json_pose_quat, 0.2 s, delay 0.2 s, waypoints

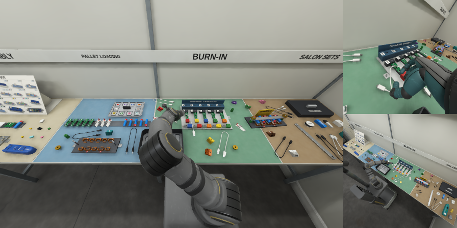R 542 117 98, 42 22 -88, 43 -90 -1, 15, tips 14 20 91, 14 59 91, 6 36 62. Base. Head 0 48. Camera 18 160 699, 67 0 -74, 0 -100 0
{"arm": {"position": [0.542, 0.117, 0.098], "rotation": [0.061, -0.946, -0.214, -0.237], "gripper": 0.015, "thumb": [0.014, 0.020, 0.091], "index": [0.014, 0.059, 0.091], "middle": [0.006, 0.036, 0.062]}, "base": [0.000, 0.000, 0.000], "head": [0.000, 0.839]}

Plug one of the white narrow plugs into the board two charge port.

{"arm": {"position": [0.542, 0.115, 0.062], "rotation": [0.062, -0.944, -0.219, -0.238], "thumb": [0.014, 0.020, 0.090]}}
